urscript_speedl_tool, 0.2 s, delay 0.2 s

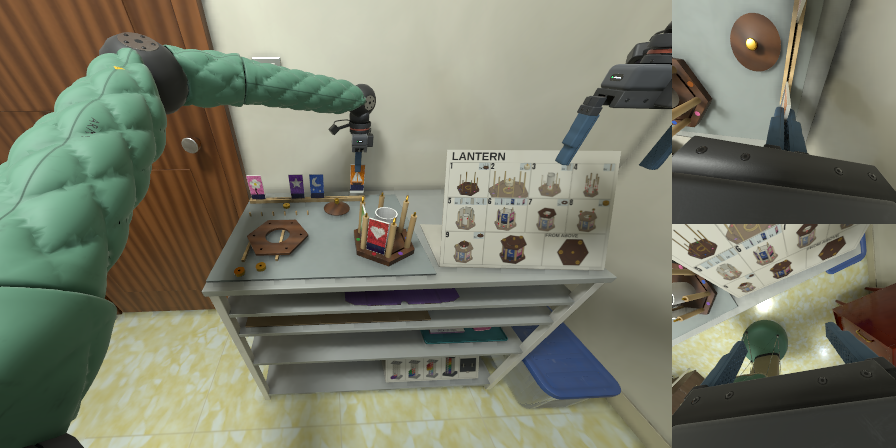R 430 125 347, 0 100 0, 99 0 -16, 110. L 75 304 755, 1 100 0, 4 -1 100, 3. Base. Camera 446, 0 59 81, 100 0 0

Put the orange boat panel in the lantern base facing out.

speedl(in_tool([0.000, 0.000, 0.000, 0.00, 0.00, 0.00]), a=5) # right
rq_move(0) # right
speedl(in_tool([-0.076, -0.146, -0.100, -0.01, 0.00, 1.89]), a=5) # left
rq_move(255) # left
set_base([0.000, 0.000, 0.00])
